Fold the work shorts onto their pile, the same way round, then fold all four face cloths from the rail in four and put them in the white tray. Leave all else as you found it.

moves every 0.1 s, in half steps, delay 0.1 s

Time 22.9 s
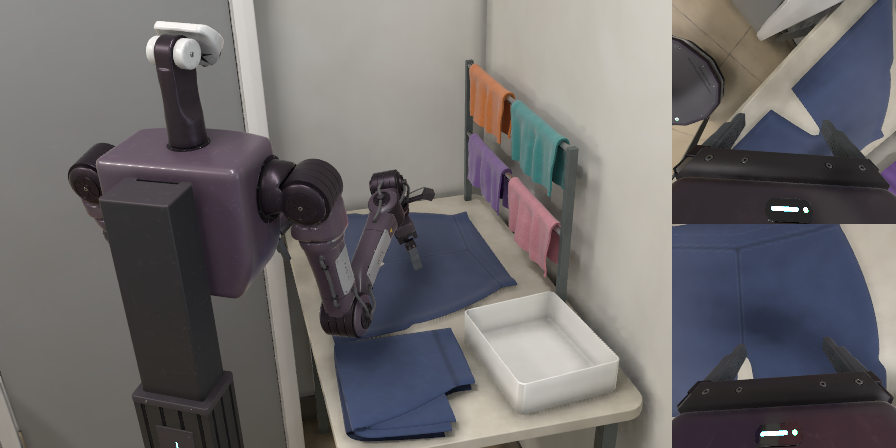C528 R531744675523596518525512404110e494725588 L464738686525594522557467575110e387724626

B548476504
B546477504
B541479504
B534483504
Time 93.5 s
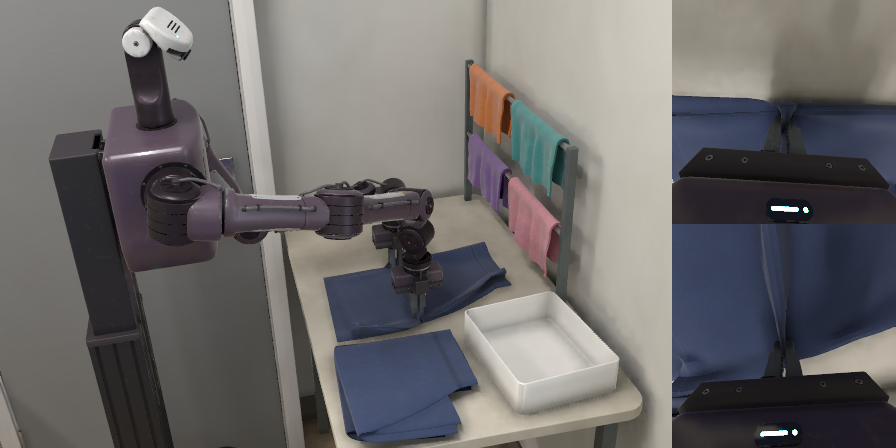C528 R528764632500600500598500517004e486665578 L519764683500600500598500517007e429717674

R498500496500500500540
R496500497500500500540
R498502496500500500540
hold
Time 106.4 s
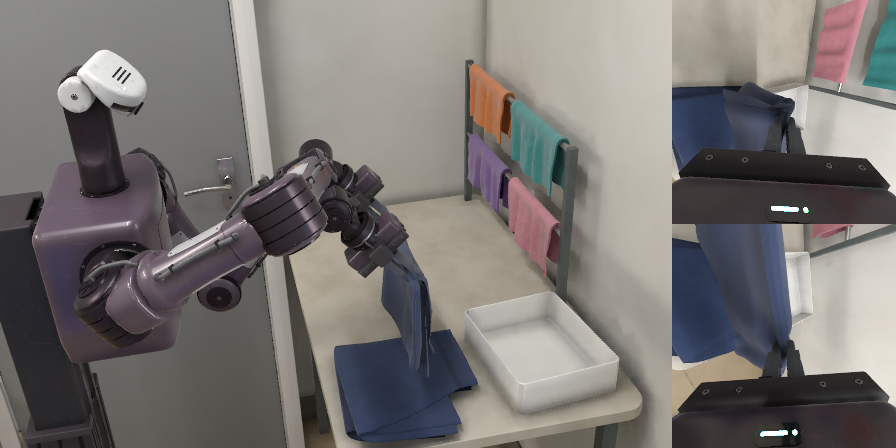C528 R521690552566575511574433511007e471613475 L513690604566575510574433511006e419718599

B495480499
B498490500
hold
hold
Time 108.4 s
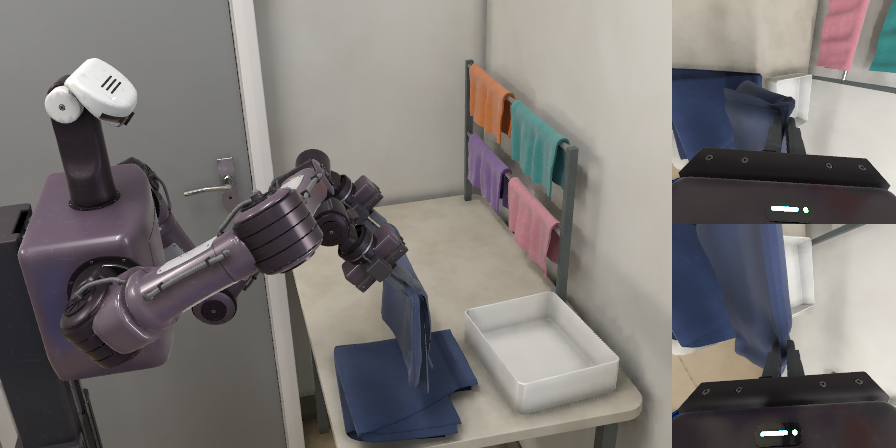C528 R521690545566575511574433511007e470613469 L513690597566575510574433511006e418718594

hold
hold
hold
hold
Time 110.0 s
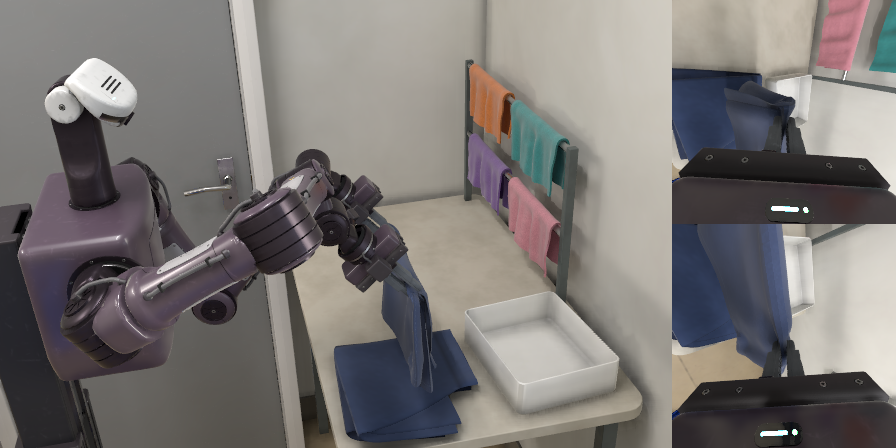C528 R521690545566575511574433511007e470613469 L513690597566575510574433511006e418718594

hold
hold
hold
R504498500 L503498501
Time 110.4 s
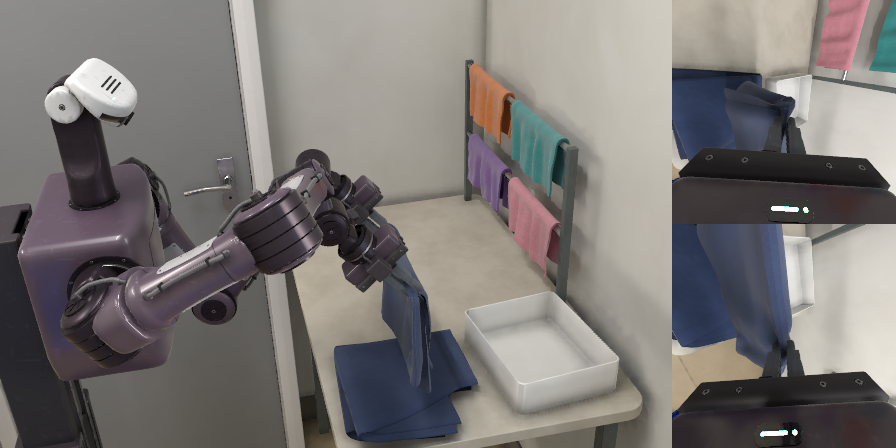C528 R521690545566575511574433511007e470613469 L513690597566575510574433511006e418718594

R510498502 L510498502
R514498501 L514498501
R514498501 L514496501
R514498501 L516496501
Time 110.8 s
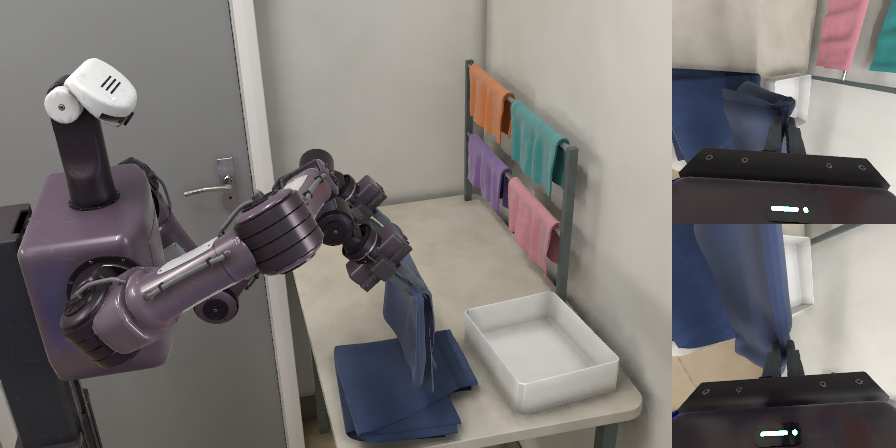C528 R523690546566575511574433511007e471614469 L515690598566575510574433511006e420717594

R516498501 L516498501
R516498501 L517498502
R517498502 L517498502
R519498501 L517498502
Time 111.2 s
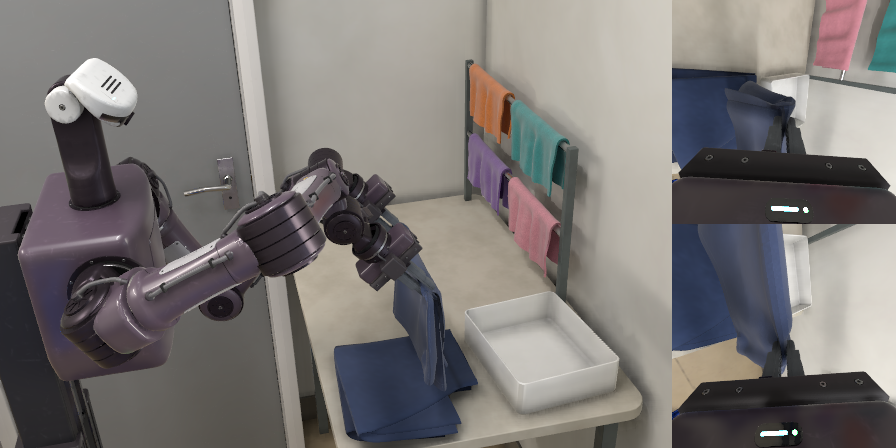C528 R528690546566575511574433512007e471615470 L520690598566575510574433511006e423716594

R519498501 L517498502
R519500501 L519498501
R517500502 L519500501
R517500502 L517500502
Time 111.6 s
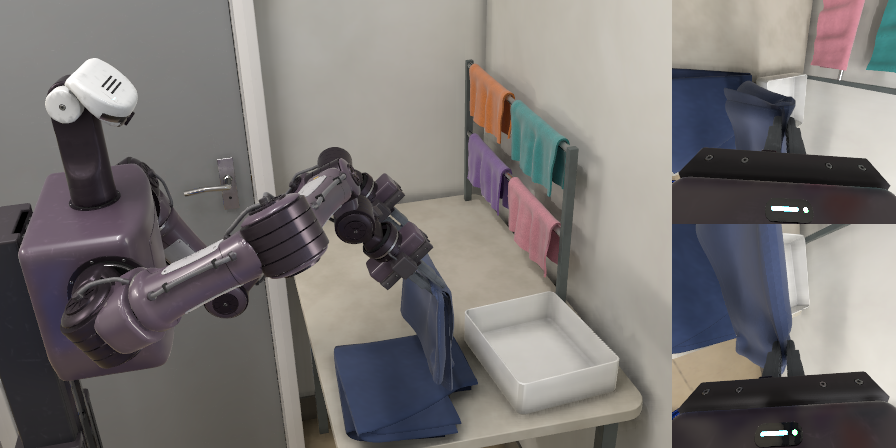C528 R532690547566575511574433512007e472616471 L524690599566575510574434511006e426714594

R516500501 L515498503
R516500501 L515500503
R514500501 L514500501
R512502501 L513502502
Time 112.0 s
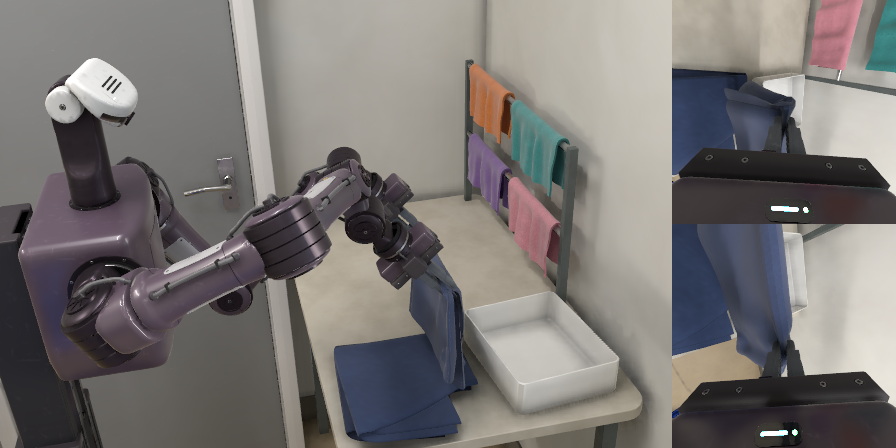C528 R537691548566575511574433511007e473618472 L529691600566575510574434511006e428713594

R510504502499500498500e502502512 L510504502
R510508502 L510510502
R510514502 L510514502
R509522500 L510520502
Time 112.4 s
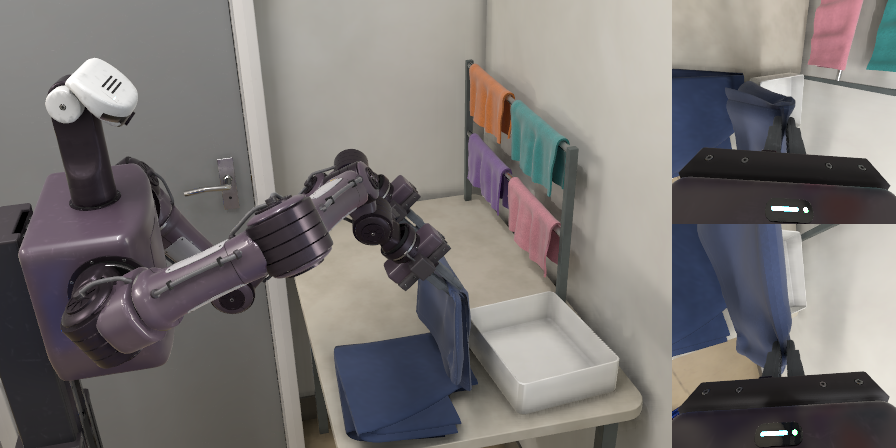C528 R540693548566574510573433512007e473619474 L532693600566575510574433511006e428713595

R509524500 L507524501
R504522500 L504524500501500497500
R500522500 L500522500
R497520499 L497520499
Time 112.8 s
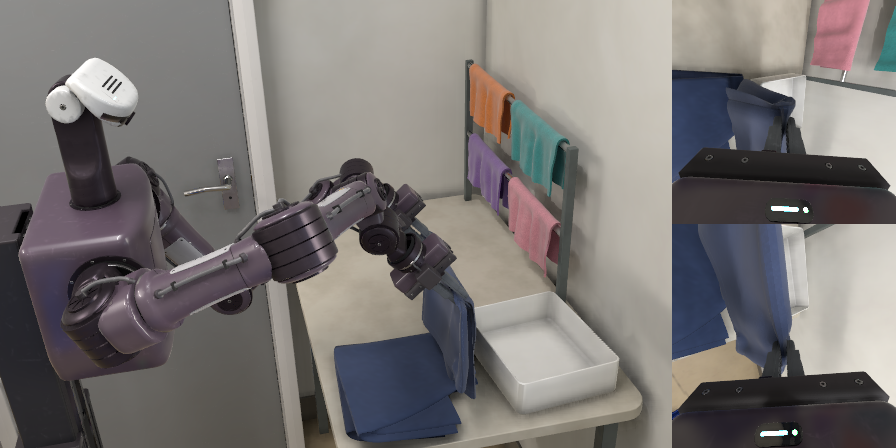C528 R542698549566574510573433512007e475622475 L534699600566574510573433511006e425714595

R497518499501500497500 L497518499501500497500
R499518498 L497518499
R496520497501500497500 L497518499501500497500
R495516498 L497516499
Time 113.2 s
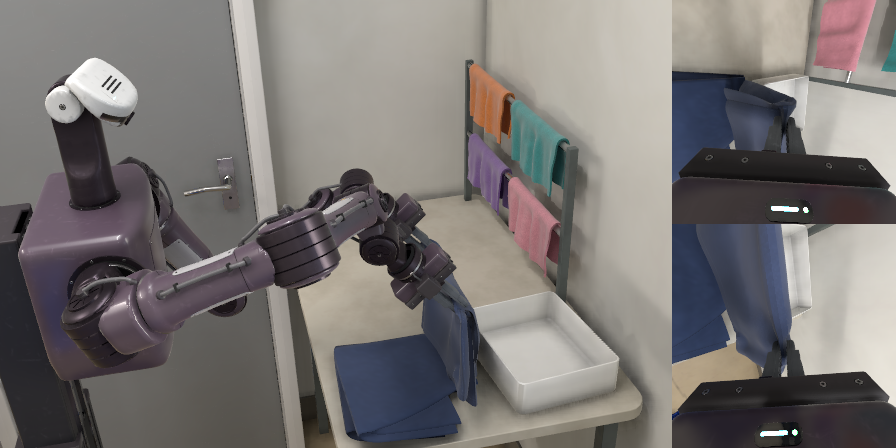C528 R542703549567574510573432512007e476624475 L534703600567574510573432511006e422716596

R495514498501500497500 L495514498
R495514498 L493514499501500497500
R495514498e502506508 L493514499
R493514499501500497500 L495512498
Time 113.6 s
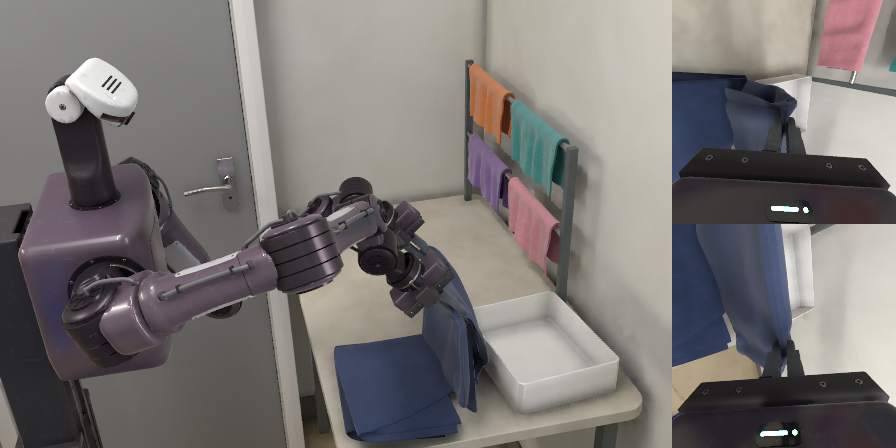C528 R541707549568573511572431511007e476626475 L533707600568573511572431511006e419717597

R493512499 L495512498499500498500
R494510497 L493510499
R494506497 L493508499501500497500
R495504498
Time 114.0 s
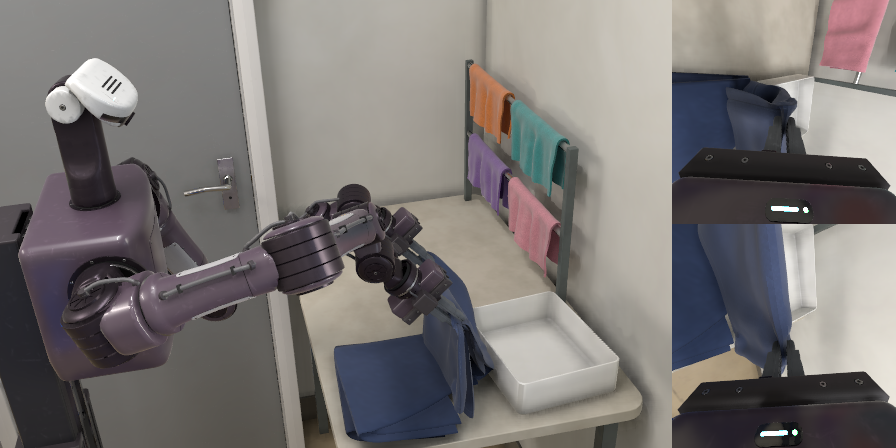C528 R540710549568572511571431511007e477627475 L532710600568572510571431511006e417719597

hold
hold
hold
hold
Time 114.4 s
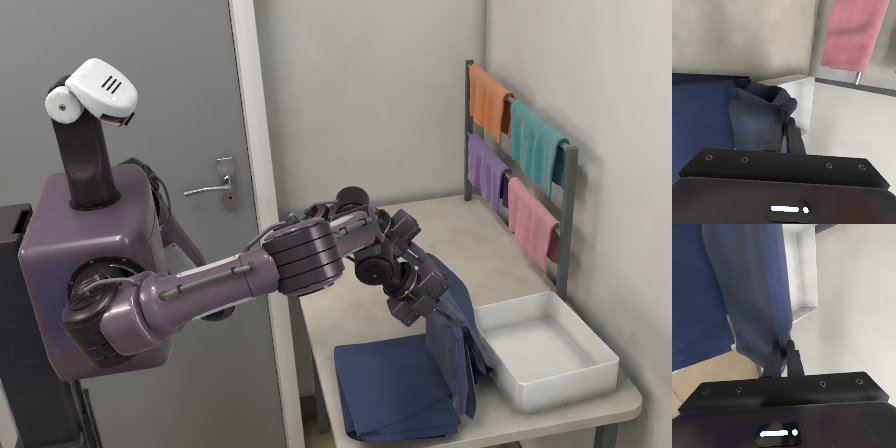C528 R540711549568572511571431511007e477627476 L532711600569572511571431511006e417719597

hold
hold
L497496499
hold
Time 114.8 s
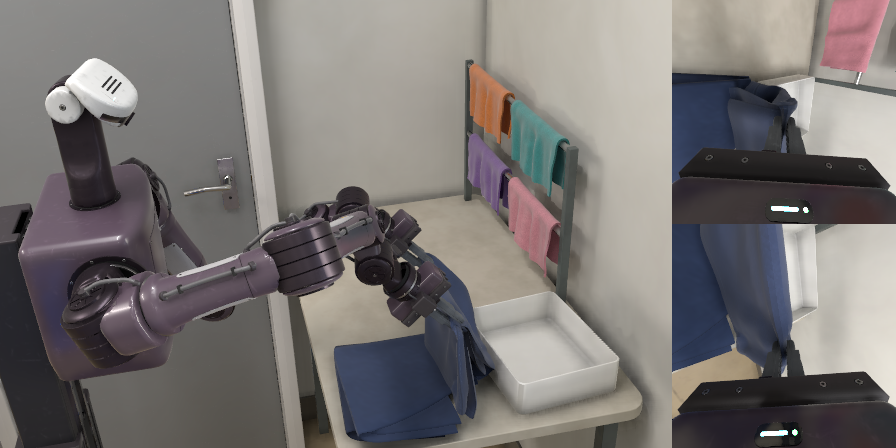C528 R540711549568572511571431511007e477627476 L532711600569572511571431511006e417719597

hold
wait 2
R494500497499500498500 L494500497
R489504497 L489504497
R485508497 L486508499501500497500
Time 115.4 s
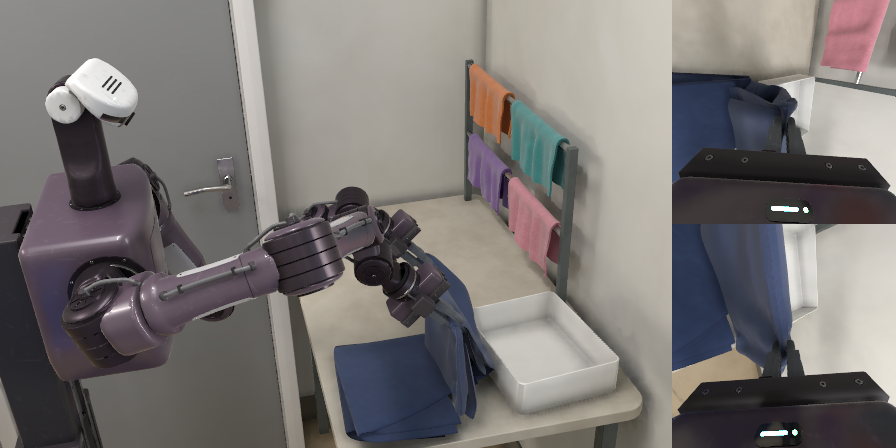C528 R539711548569572511571431511007e477627476 L531711600569572511571431511006e416719597

R483508498501500497500 L483508498
R482508496 L483508498
R482510496 L485508497
R482512496 L483512498
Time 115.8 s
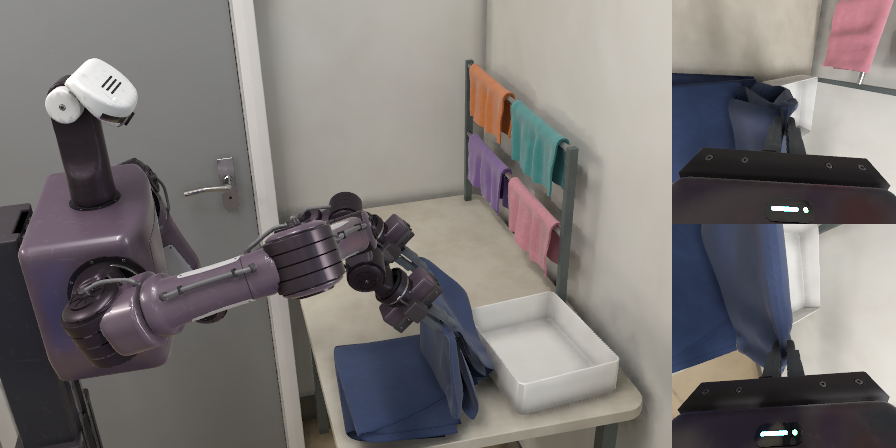C528 R536714548569571511570430511007e477628475 L528714600569571511571430511006e412721598

R482512496 L480512497501500497500
R480512497501500497500 L480512497
R480510497 L480512497501500497500
R479512495501500497500e501502506 L479512495
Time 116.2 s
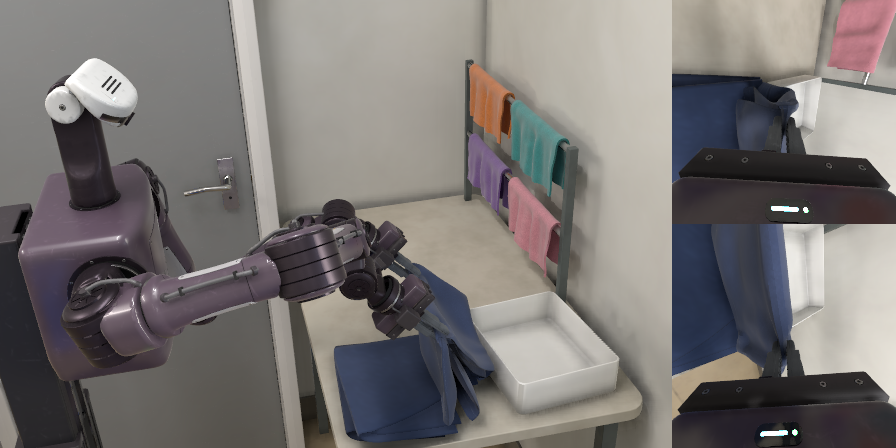C528 R532717547570571511570429511007e477629475 L524717599570570511570429511006e406722599

R479514495 L478514496501500497500
R478514496501500497500 L478514496500500496500
R475516495500500496500 L478516496
R475516495 L478516496501500497500
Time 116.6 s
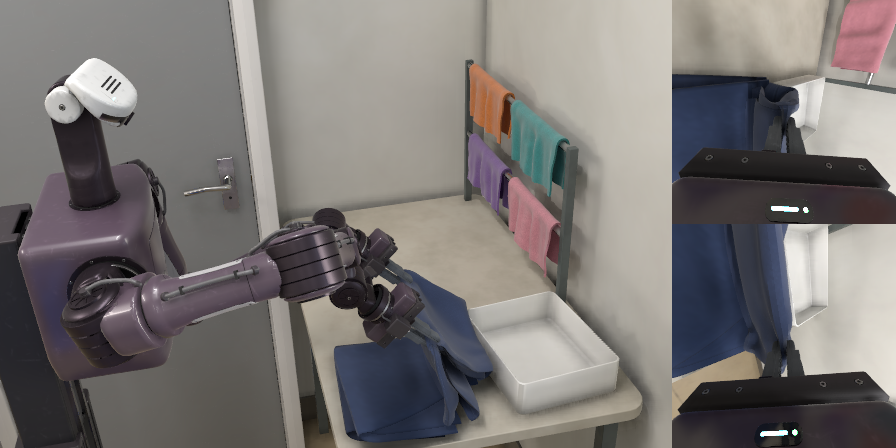C528 R528720547572569511568428511007e478630476 L520720598571569511568428511006e400723601

R475516495 L475516495501500497500
R477516494501500497500 L475518495501500497500
R474518493500500496500 L475516495
R474518493 L475518495501500497500e471500509
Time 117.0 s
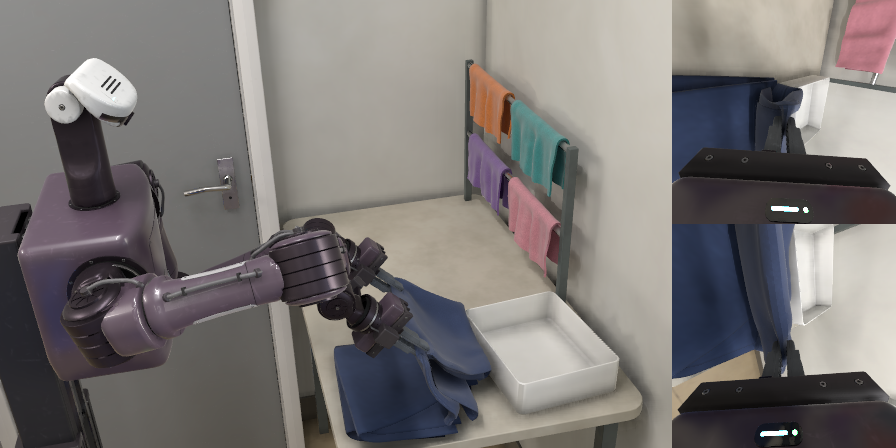C528 R523725546573568512567426511007e478633477 L514725597572568511567427510006e393724604

R475518495501500497500 L475518495500500496500
R475518495501500497500 L475518495500500496500
R475520495500502496500 L475518495502500495500
R475520495500502496500 L477518494
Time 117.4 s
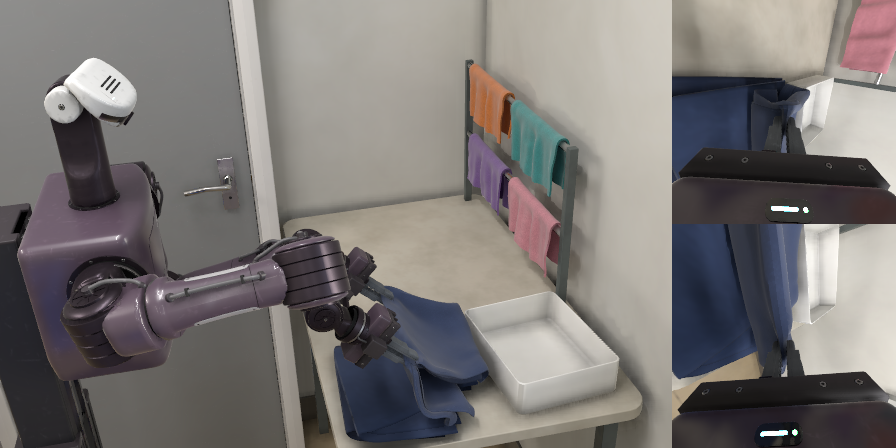C528 R518729545574566511565425510007e479636479 L509729596574566511565425510006e385723608

R475518495500500496500e500508513 L475520495501500497500
R476518492500500496500 L475518495500500496500
R476518492500500496500 L474518493502500495500
R474520493501500497500 L477520494
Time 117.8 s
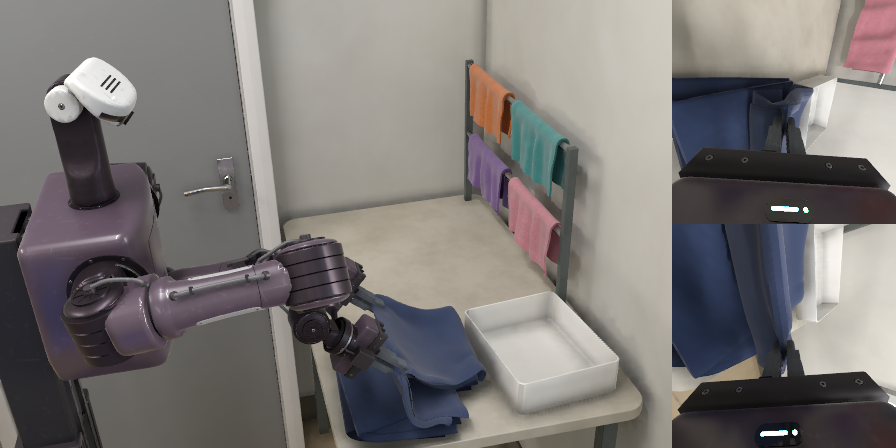C528 R513734544576564511563423510007e480639482 L504734595576564511563423510006e378721613

R475520495503500496500 L478520496501500497500
R478518496502500495500 L478518496500500496500
R478518496 L477518494500500496500
R478518493500500496500 L477518494502500495500
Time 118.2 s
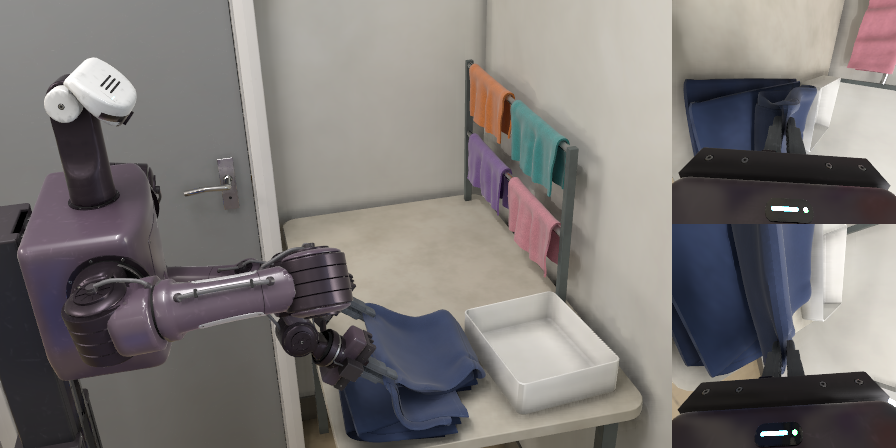C528 R508738543577562512561422510007e480644484 L499738595577562511561422510006e372719617

R478518493 L479516495
R479516495501500497500 L480516497501500497500
R479516495501500497500 L481518494501500497500
R481516494e499516516 L481516494
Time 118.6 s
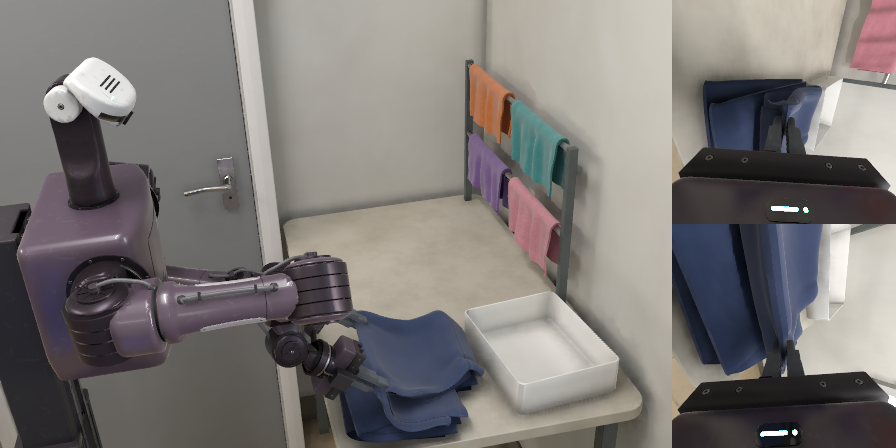C528 R503743542579560513560420509007e480649487 L495742594579560512560420509006e368717619

R482516496501500497500e499516516 L482516496501500497500
R482514496500500496500 L482514496
R484514495 L482514496501500497500
R484514495 L485514497
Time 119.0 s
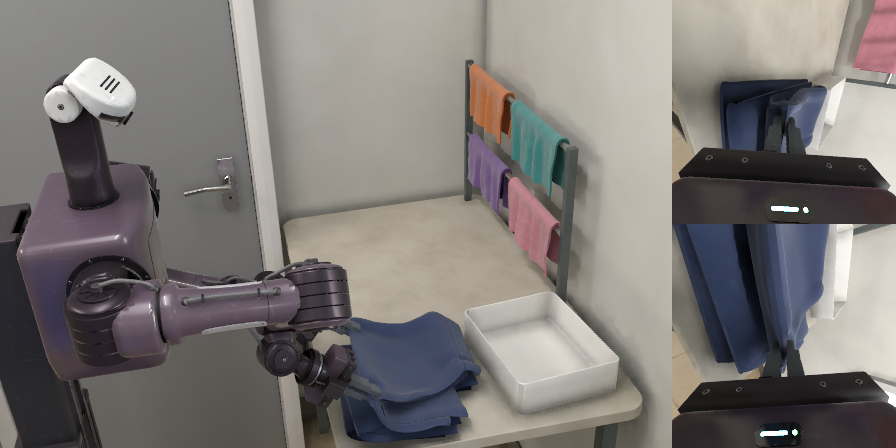C528 R500746542580559513558419509007e479654489 L492746593580559512559419509006e365715620

R485512497501500497500 L486512496501500497500
R486512496 L486512496
R486510496501500497500 L487510498501500497500
R486508496 L489508497
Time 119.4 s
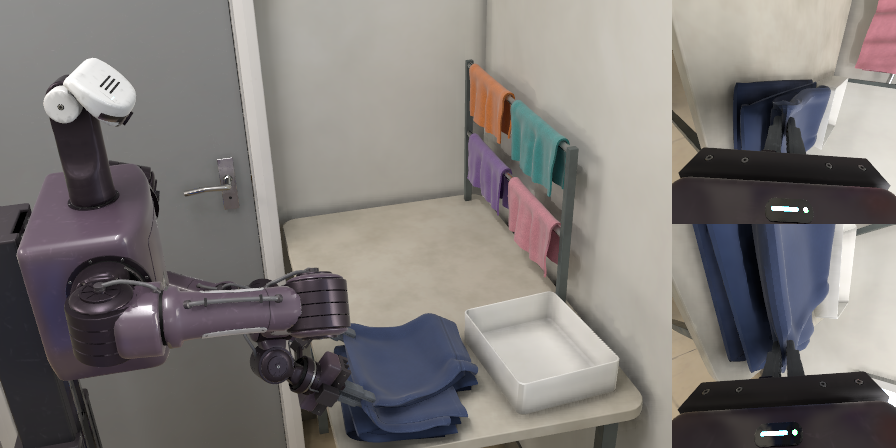C528 R497749541581558513557418509007e479658491 L489749593580558512557419509006e362714620

R489508497 L489508497501500497500
R494504497
L496500497
hold
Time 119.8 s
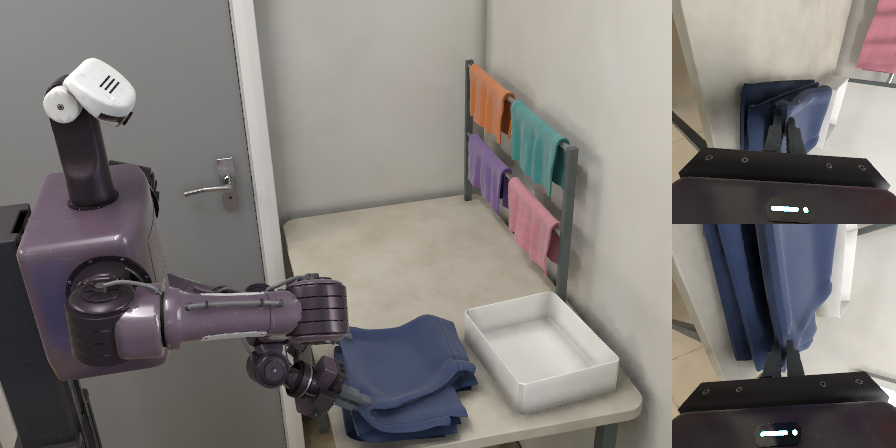C528 R496751541581558513557418509007e479660491 L488750593581557512557418509006e361714620

hold
R495500498 L496498497
R492500497 L495500498
R490500498 L492502497
R490502498e496504509 L490502498
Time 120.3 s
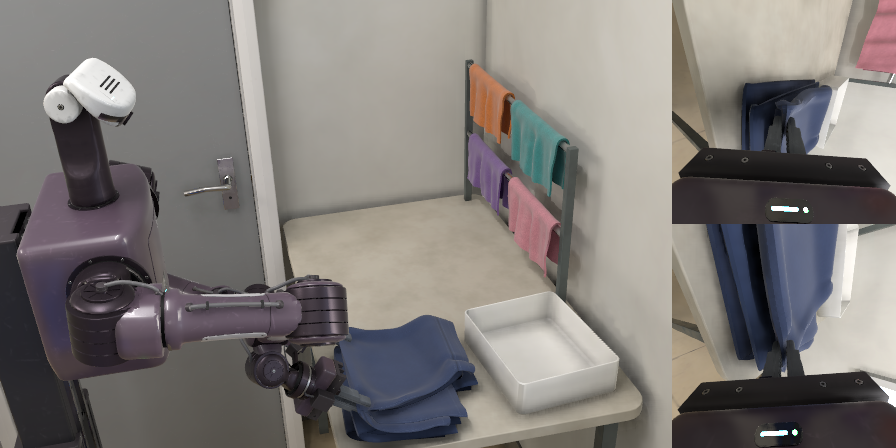C528 R495751541581558513557418509007e478662491 L487751592581557512557418509006e361714620

R489502497e493500517 L490500498
R489500497e495494521 L490500498
R490500498e492490524 L490500498
R492500497e493484526 L492500497
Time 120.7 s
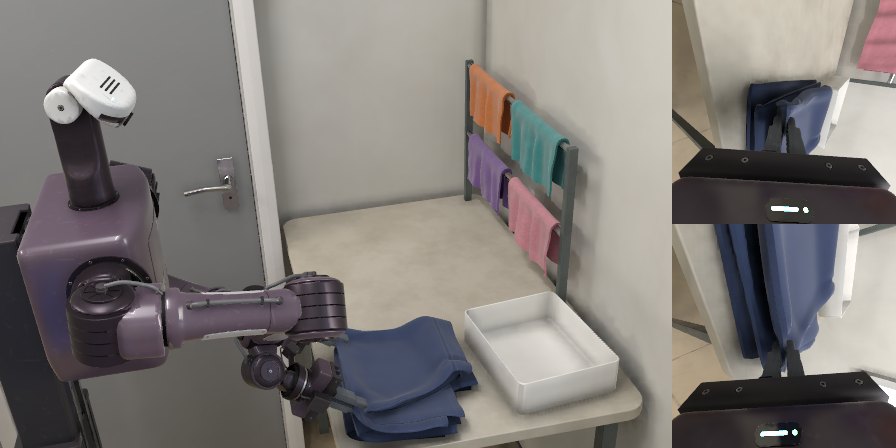C528 R493752541581558513557418509007e478661496 L485751592581557512557418509006e359713620

Re495488516
hold
hold
hold
hold
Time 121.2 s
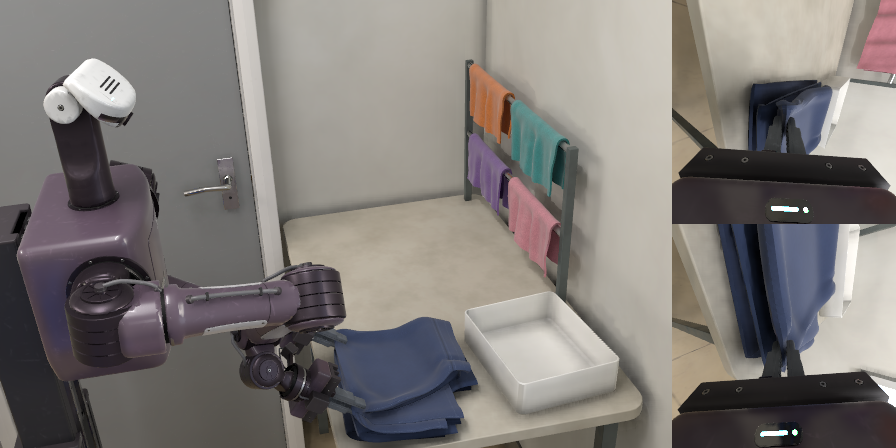C528 R493752541581558513557418509007e477659498 L485752592581558512557418509006e359713620

R496498497500500500519 L496498497500500500520
hold
hold
L499498498
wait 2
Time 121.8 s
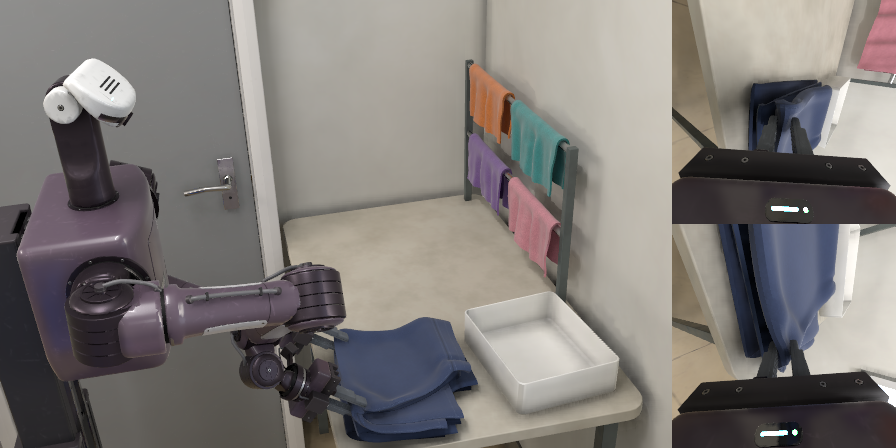C528 R493752541581558513557418509026e477659498 L485751592581558512557418509026e359713620

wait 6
L499500498
hold
hold
L498498496
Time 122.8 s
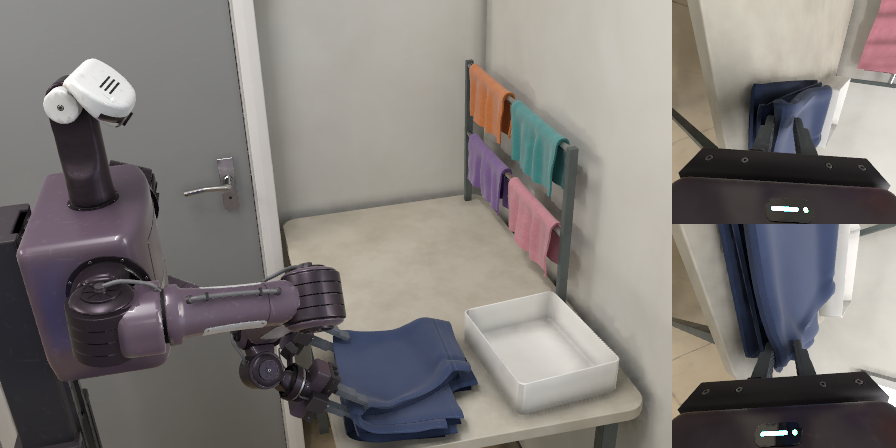C528 R493752541581558513557418509026e477659498 L485752592581558512557418509026e359713620

hold
R497498499500500500504 L498498496500500500504
R494498497 L495498498501500502500
R489498497500500504500 L491498496500500504500
R486498496499500507500 L486498496499500507500
R486498496499500507500 L486498496499500507500
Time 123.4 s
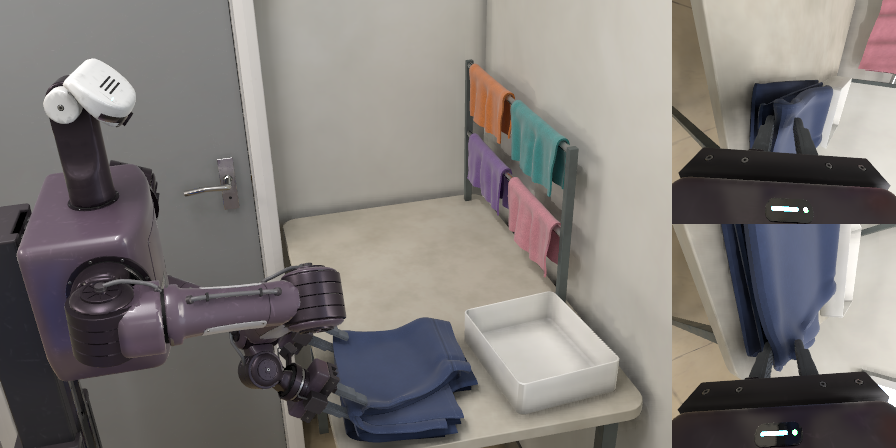C528 R492752540579560513559420509030e477659497 L484752592580559512559420509030e359713620

R484498495497500508500 L485498497499500507500
R484496495498500510500 L484496495498500510500
R482496496498500510500 L482496496498500510500
R482496496498500510500 L482496496498500510500
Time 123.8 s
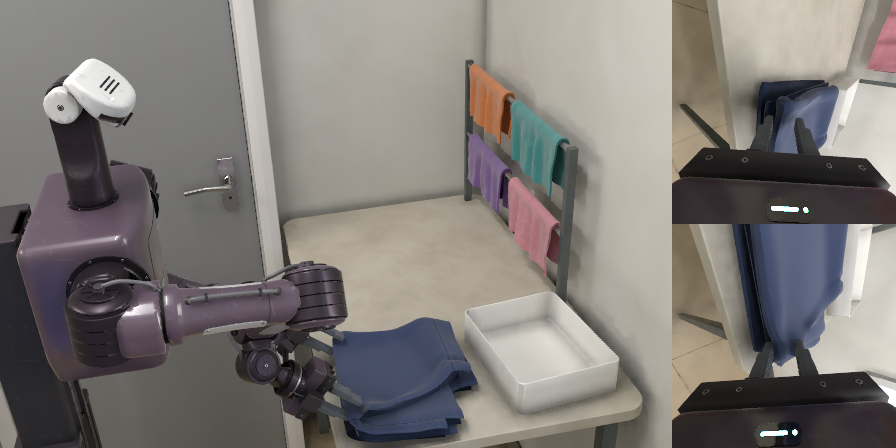C528 R489751540575565512564424510030e478657495 L481751591575565511564424510030e358712621

R482494496499502512500e504480491 L481494494499500512500
R479490495499500512500e504470495 L481490494499500514500
R477486494498500513500e501462502 L479486495499500514500
R477482494497500515500e503462492 L479482495499498514500e500506491
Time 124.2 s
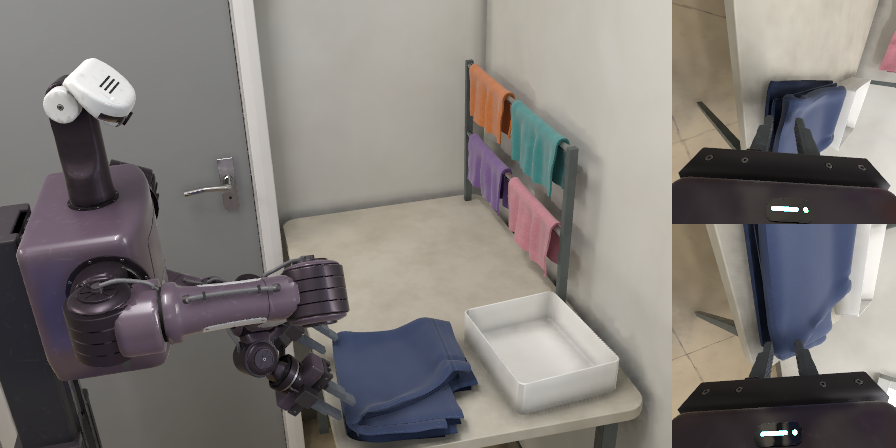C528 R485750539569571511570430511030e479651494 L477750591569572510571430511030e357711621

R482478496499500514500e504468478 L481478494498498513500e502512483
R488476495499500514500e505470470 L488476495499500514500e504514482
R494474497498500513500e500458479 L494472497498500513500e509514479
R497472499498500510500e495450491 L496470497498500510500e509518475
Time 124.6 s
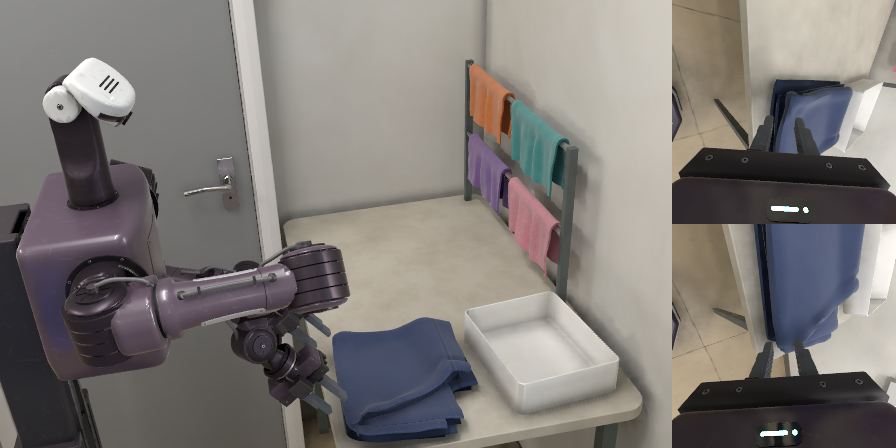C528 R482745538561579509578438512030e479643490 L474745590561579509578438512030e358714618

R497470499499500507500e495454487 L497470499499500507500
R499466498499500507500 L499466498499500507500
R501464497499500507500 L501466497499500507500
R502464499499500507500 L503464496499500507500
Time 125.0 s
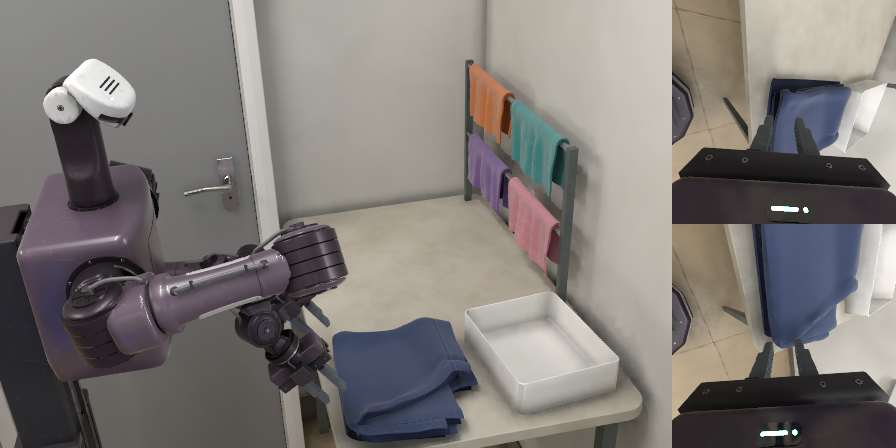C528 R482738539556582509581443513030e478635486 L473738590556583508582443513030e361717613

R504464498499500507500 L504462498499500507500
R504464500499500507500 L504462500499500507500
R504464500499500507500e489460483 L504462500499500507500
R504464500498500505500e485450492 L504464500499500507500
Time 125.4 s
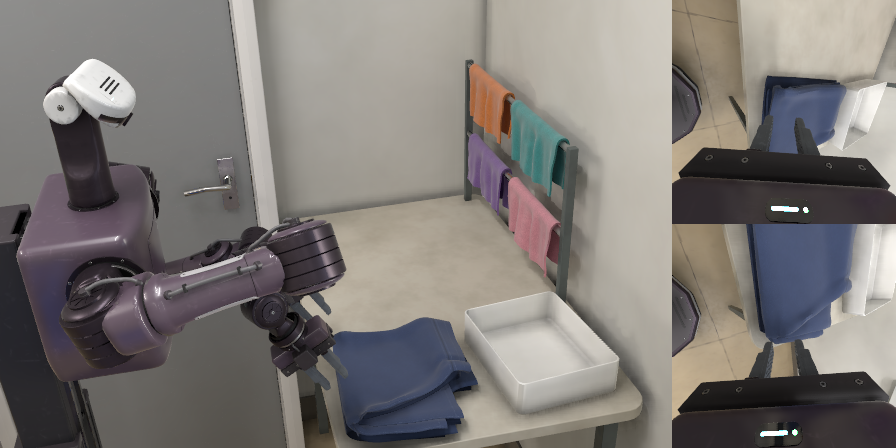C528 R483731539551586508585448513030e477628480 L475730590551586508585448513030e369721608

R504464500498500505500e486460487 L506466499
R505468502 L507468501500500504500
R507470501500500504500 L507470501500500504500
R506474499500500504500 L506474499499500503500
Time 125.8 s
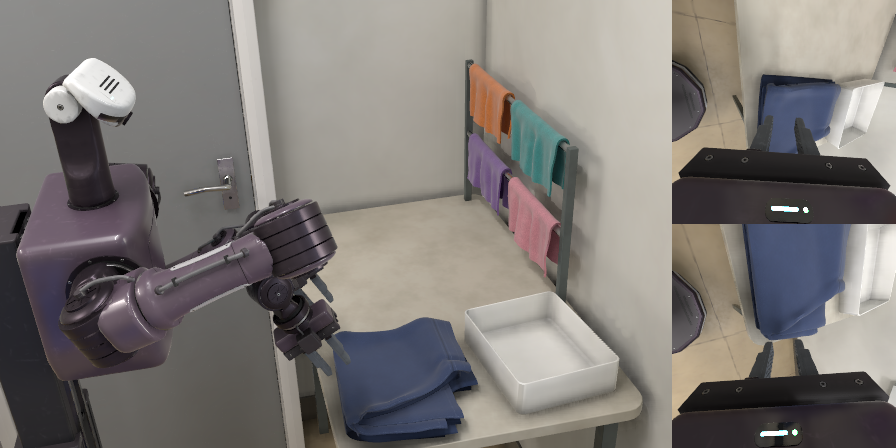C528 R484723539548587507586451514030e475621477 L476723591548588507587452513030e377723606

R502484499 L501484497499500503500
L497494499
hold
hold
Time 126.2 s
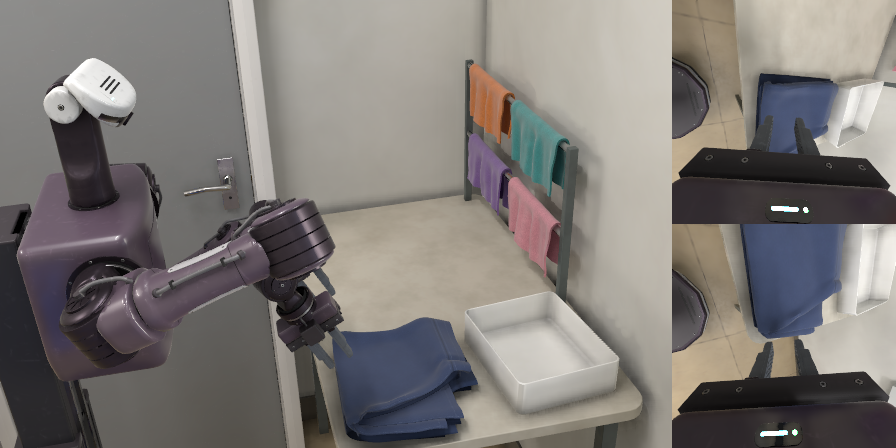C528 R485721539546588508587453514030e474620476 L477720591546588507587453513030e380724605

hold
hold
R501500497 L499500498
L500500500
R499500498
